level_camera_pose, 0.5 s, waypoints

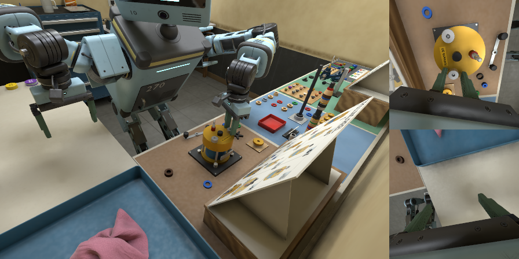R -320 367 475, 0 100 0, -75 0 -66, 110. L 156 448 604, 0 100 0, -37 0 93, 33. Base. Camera 577, 4 61 79, 100 -6 0
R420592369500600500425500434110 L539612401500600500463500593033 B500500500

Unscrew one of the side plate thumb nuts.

L539612401500600500566500575033
